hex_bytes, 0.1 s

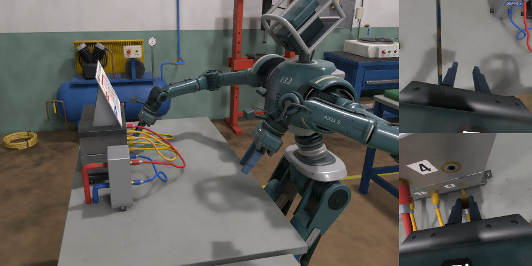R -279 600 1520, -51 85 -12, -22 1 98, 16. L 130 447 910, -51 86 1, 1 0 100, 36. Base. Camera 1517, 0 36 93, 100 -1 0

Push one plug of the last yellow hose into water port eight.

81D7FD81C800800800ECD800800800800800800AC6800800800
